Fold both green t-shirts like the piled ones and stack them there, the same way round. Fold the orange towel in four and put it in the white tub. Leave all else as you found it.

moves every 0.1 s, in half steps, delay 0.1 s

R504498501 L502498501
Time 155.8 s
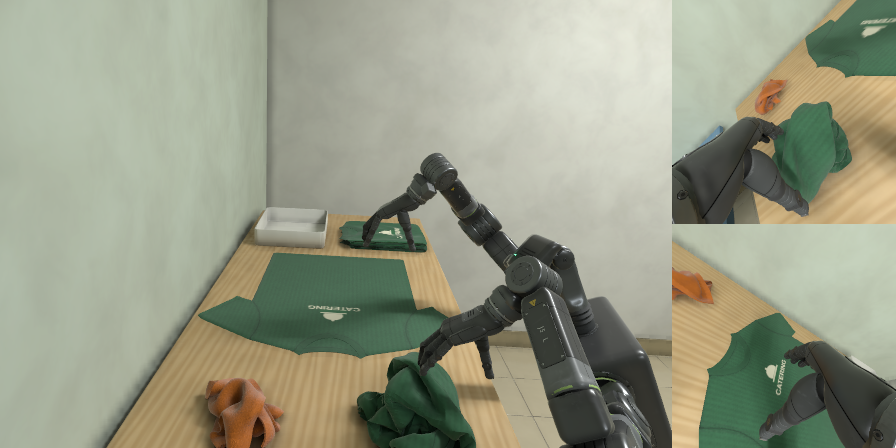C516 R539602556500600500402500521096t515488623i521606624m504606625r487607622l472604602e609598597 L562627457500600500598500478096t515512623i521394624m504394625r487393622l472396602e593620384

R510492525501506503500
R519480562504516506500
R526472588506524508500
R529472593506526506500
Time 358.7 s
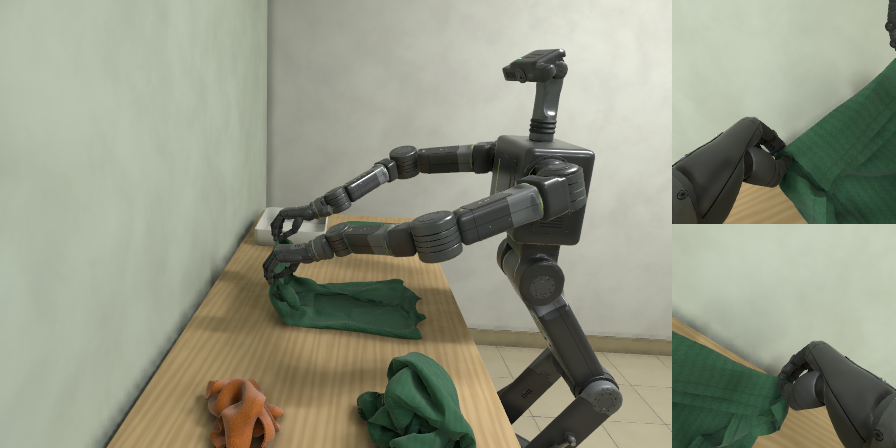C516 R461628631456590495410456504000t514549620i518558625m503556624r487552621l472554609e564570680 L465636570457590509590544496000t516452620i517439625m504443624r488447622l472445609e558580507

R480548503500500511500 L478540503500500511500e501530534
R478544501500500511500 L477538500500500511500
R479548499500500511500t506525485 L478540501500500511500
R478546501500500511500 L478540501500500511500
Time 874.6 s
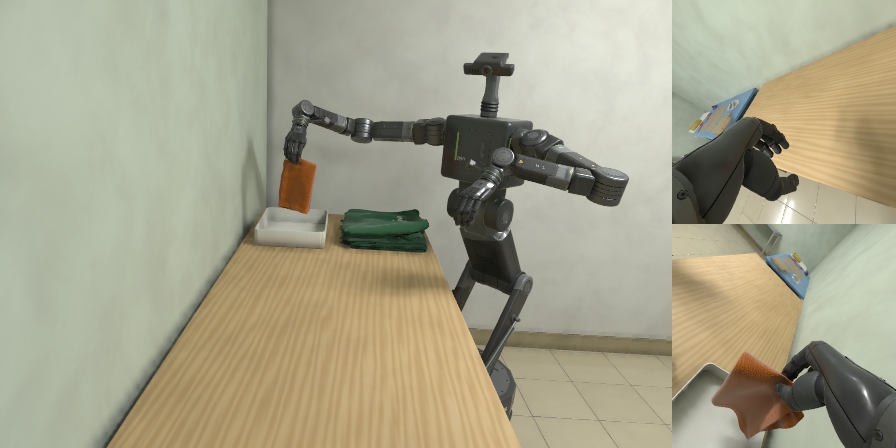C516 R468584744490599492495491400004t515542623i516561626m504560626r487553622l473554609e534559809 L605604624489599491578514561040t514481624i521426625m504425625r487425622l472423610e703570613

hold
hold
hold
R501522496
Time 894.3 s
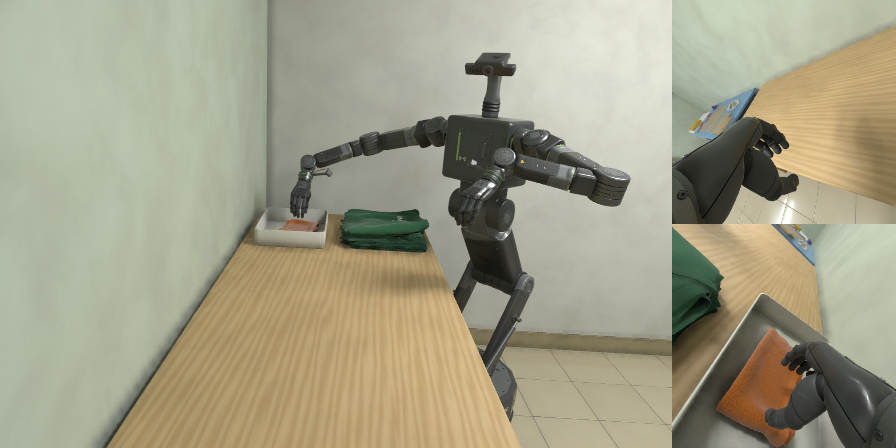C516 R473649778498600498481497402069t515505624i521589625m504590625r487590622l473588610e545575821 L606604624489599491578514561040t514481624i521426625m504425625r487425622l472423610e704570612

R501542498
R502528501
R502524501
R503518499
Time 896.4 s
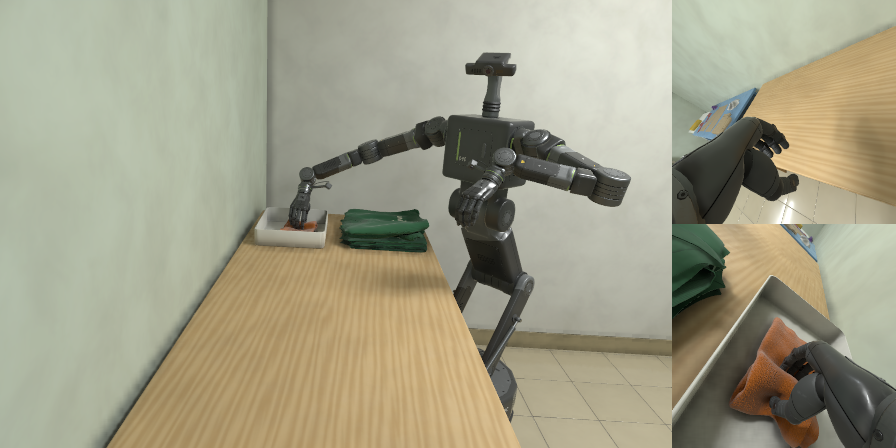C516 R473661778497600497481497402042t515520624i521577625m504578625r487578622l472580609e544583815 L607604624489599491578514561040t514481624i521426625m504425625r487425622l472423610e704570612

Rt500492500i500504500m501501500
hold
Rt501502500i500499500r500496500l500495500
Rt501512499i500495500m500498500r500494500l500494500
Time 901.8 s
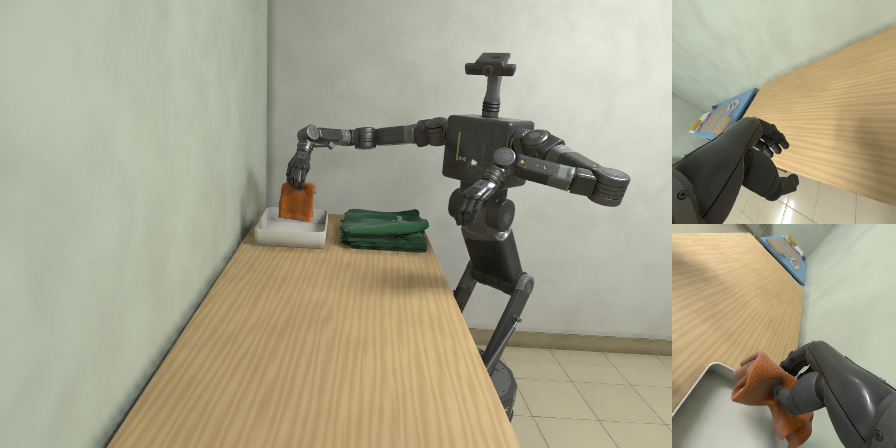C516 R472608738490599495485493401012t518537623i523565626m504564625r487559622l472559609e538568811 L606604624489599491578514561040t514481624i521426625m504425625r487425622l472423610e704570612

R500498432499498502500
R502496433499498502500
R502498433499498502500
R501496437499498502500
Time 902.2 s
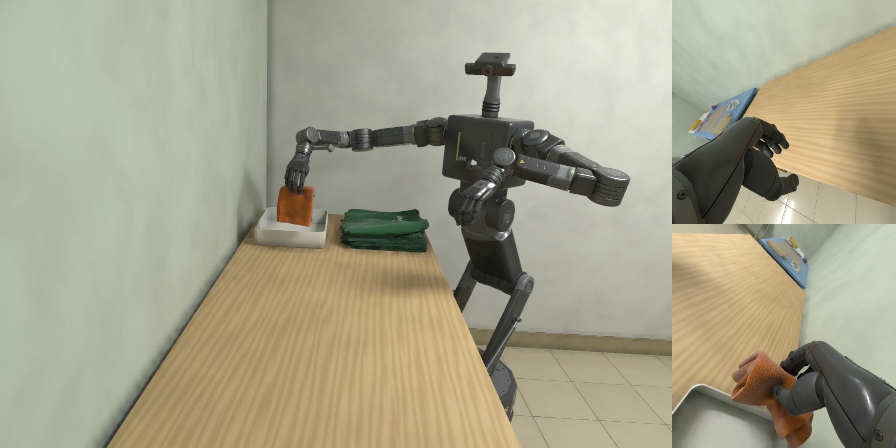C516 R471609721490599495487493401012t518537623i523565626m504564625r487559622l472559609e534568802 L606604624489599491578514561040t514481624i521426625m504425625r487425622l472423610e704570612

R501496460499498502500i497476491
hold
hold
hold
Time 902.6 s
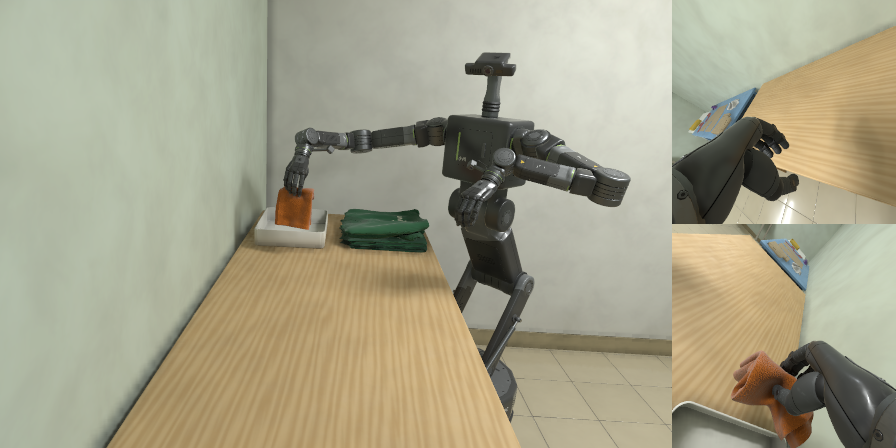C516 R471609714489599494488493401012t518537623i523565626m504564625r487559622l472559609e532569795 L606605624489599492578514561040t514481624i521426625m504425625r487425622l472423610e704570612

Rt502533483m500488496r501497500
hold
R504496501
Rm501487495r500497499l500499500
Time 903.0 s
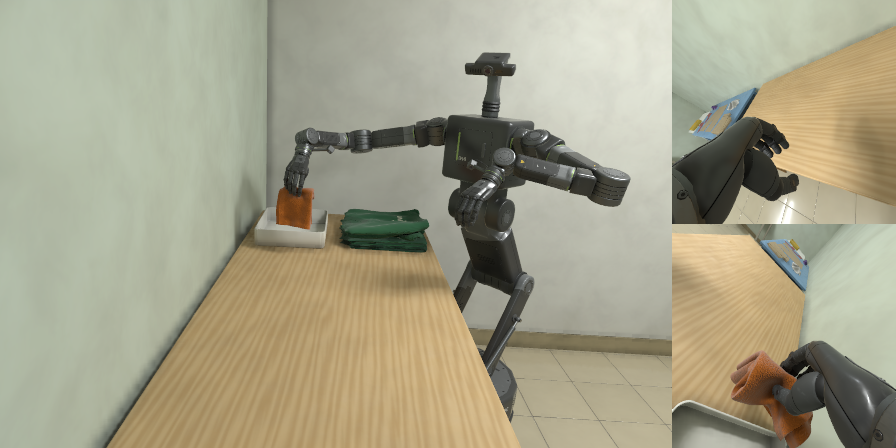C516 R471608714489599494488493401012t518538623i523565626m504564626r487559623l472559609e532569795 L606604624489599491578514561040t514481624i521426625m504425625r487425622l472423610e704570612

Ri497475491
hold
Rt502534482i498475490
Ri501475490m500487495r501497499
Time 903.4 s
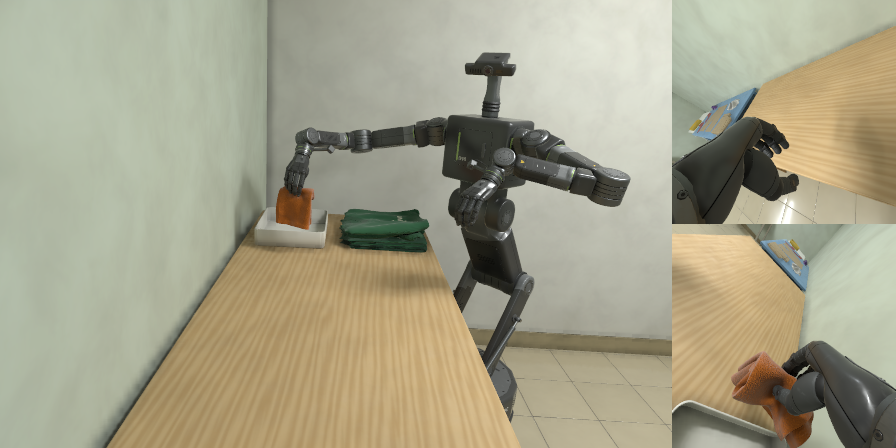C516 R471608715489599494488493401011t517537623i519564626m504563626r487558622l472558609e532569795 L606604624489599492578514561040t514481624i521426625m504425625r487425622l472423610e704570612

Rl500499500
hold
Ri496475490r500497499
Rt501535482
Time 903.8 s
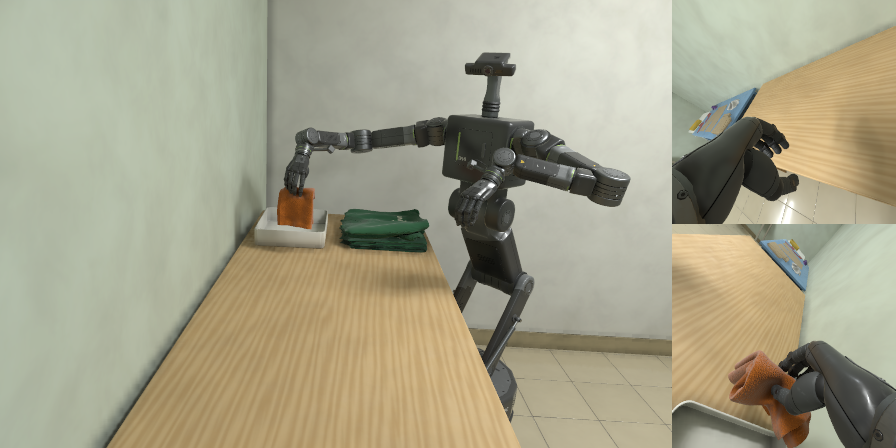C516 R471608715489599494488493401011t520537623i525563626m504562626r488557622l472557609e532569795 L606605624489599492578514561040t514481624i521426625m504425625r487425622l472423610e704570612

hold
hold
Rm501487495
Rr500497499
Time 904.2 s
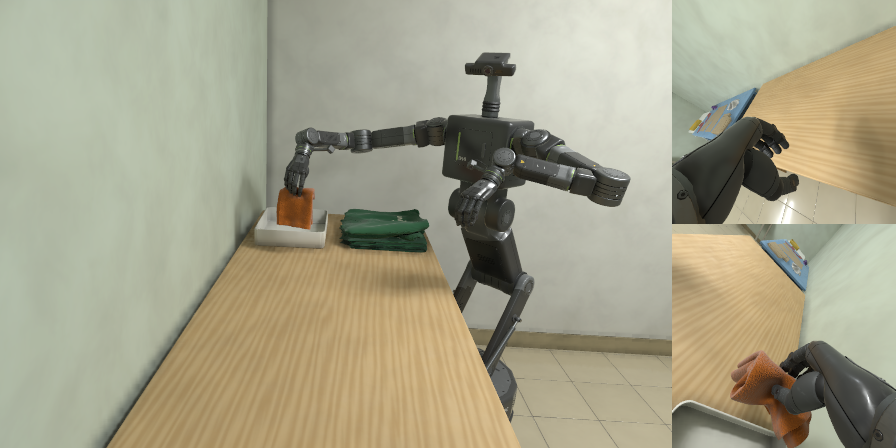C516 R471608715489599494488493401011t519538623i523564627m503562626r487557622l472557609e532569795 L606604624489599492578514561040t514481624i521426625m504425625r487425622l472423610e704570612

Rl500499500
R502500501t501535481m501487494
R502516501
R500534500
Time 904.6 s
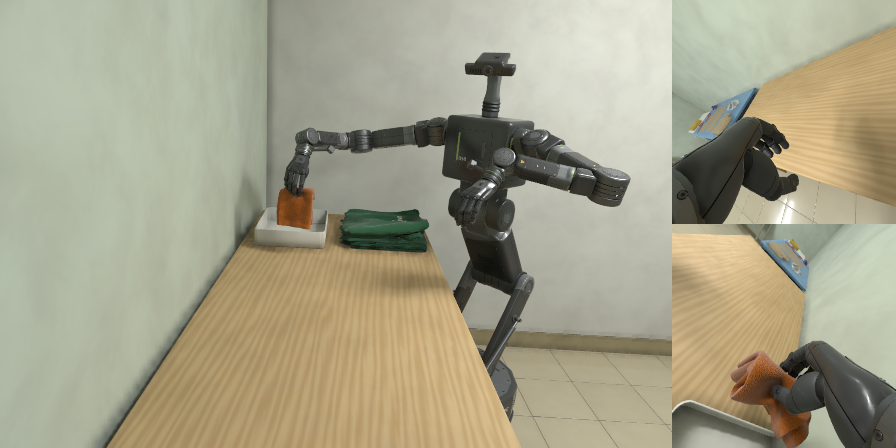C516 R471609715489599494488493401011t519537623i523564627m503562626r487556622l472556609e532569795 L606604624489599492578514561040t514481624i521426625m504425625r487425622l472423610e704570612

R501546498
R501548498
R501548498
R500544500
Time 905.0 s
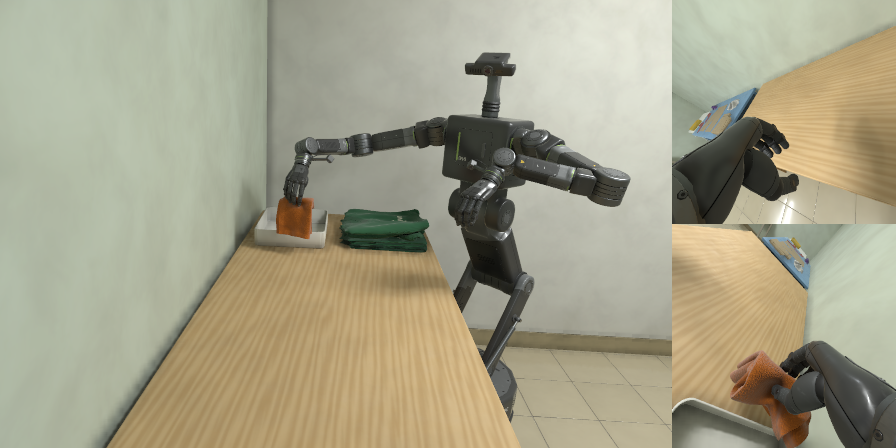C516 R471619714489599494488493401011t519537623i523564627m503562626r487556622l472556609e533573794 L606605624489599492578514561040t514481624i521426625m504425625r487425622l472423610e704570612

R502534520502498501500
R503520541503498499500
R502512554503498499500
R502512556503496499500
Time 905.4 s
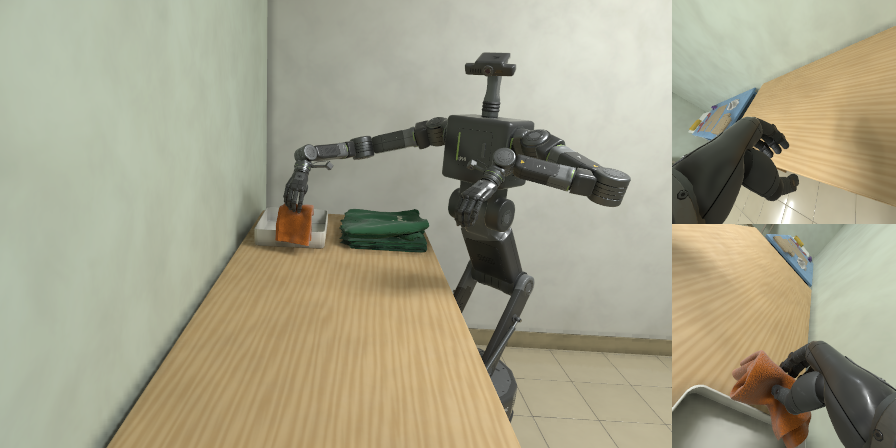C516 R471626719489599495489494401011t519537623i523564627m503562626r487556622l472556609e534576796 L606605624489599492578514561040t514481624i521426625m504425625r487425622l472423610e704570612

R502514556503496497500e507496528
R502514554503496497500e507492528
R500516553503498497500
R499522552503498497500
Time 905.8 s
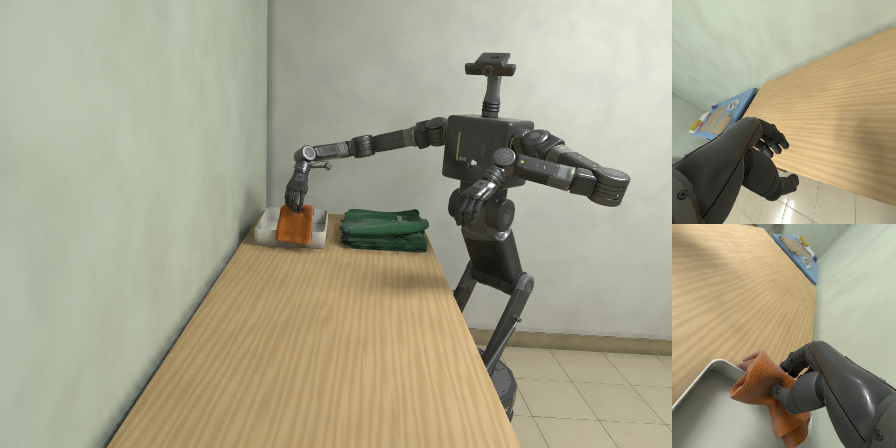C516 R471629731491600497492496400011t519537623i523564627m503562626r487556622l472556609e535575802 L606604624489599491578514561040t514481624i521426625m504425625r487425622l472423610e704570612

R499524551503496499500
R499524552504496499500
R497524552504496499500
R497524550505496498500i497474490
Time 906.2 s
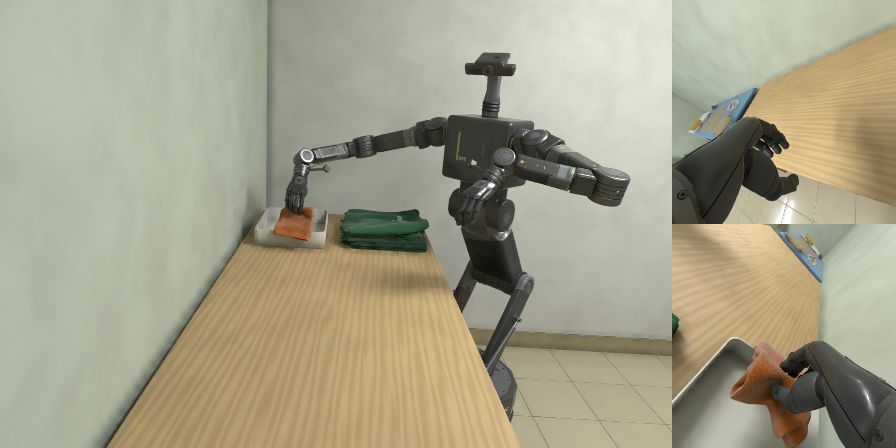C516 R470635742492600499494499400010t519537623i523564626m503562626r487555622l472556609e537576806 L606604624489599491578514561040t514481624i521426625m504425625r487425622l472423610e704570612

R498524548503498497500t501536481
R499526546503500497500
R497528544503500497500
R498526542503500497500m501487495
